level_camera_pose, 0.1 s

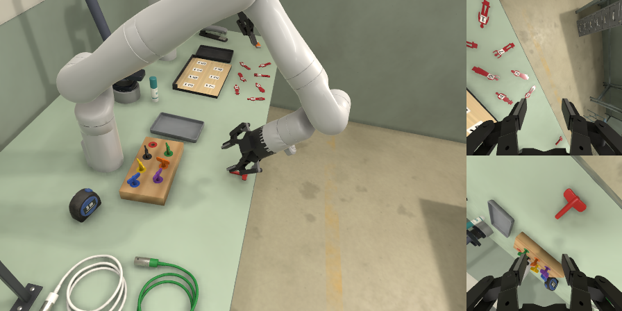R 52 617 612, -62 74 25, 29 51 -81, 56. L 146 506 1118, 47 85 -25, 68 -53 -50, 56. Camera 717, 7 71 71, 100 -9 0
R513654403438574525529551419056 L536627529547585475568447450056

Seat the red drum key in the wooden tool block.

R517655404437575522516539409056
